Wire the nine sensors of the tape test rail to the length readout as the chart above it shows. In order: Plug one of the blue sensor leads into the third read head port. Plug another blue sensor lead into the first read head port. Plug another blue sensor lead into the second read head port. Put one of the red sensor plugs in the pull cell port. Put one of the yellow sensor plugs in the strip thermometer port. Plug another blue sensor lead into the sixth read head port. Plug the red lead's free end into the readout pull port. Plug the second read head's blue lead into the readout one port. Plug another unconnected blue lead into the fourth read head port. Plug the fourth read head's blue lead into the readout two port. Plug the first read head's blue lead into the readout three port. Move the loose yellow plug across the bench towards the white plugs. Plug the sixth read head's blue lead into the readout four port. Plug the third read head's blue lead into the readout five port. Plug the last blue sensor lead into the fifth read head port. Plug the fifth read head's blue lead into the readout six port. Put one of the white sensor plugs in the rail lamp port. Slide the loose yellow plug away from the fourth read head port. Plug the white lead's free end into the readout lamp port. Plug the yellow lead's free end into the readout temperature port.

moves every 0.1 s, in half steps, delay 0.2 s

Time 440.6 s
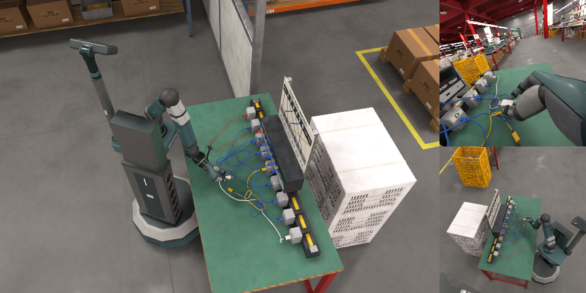C552 R498925526583556502503500400006t517532624i516560626m507545562e430815572

hold
hold
B500500500
hold
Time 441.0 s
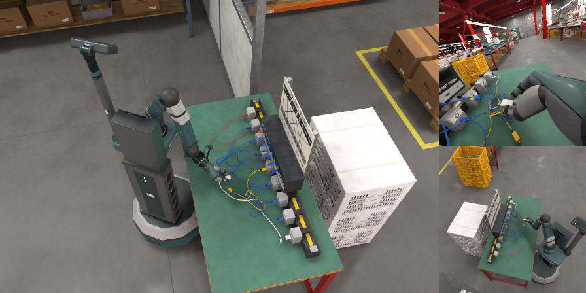C552 R498925526583556502503500400006t517532624i516560626m507545562e430815572

R501500499
R520498498500498500500
R545498492501496501500
R577496487504492502500
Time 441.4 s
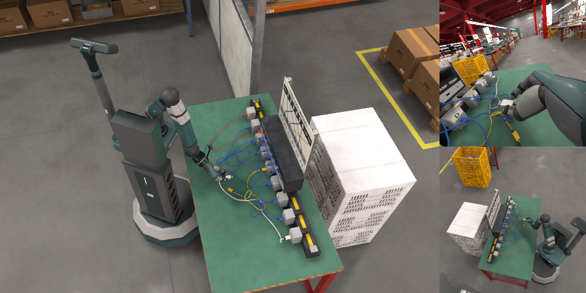C552 R501925526583556504504500400006t517532624i516560626m507545562e431815572

R599494482504490502500t499511497i501489496
R609492481504490502500t500513496i502486495
R612492481506490503500t500516495i502484494
R614494483506492503500t501518495i503483494
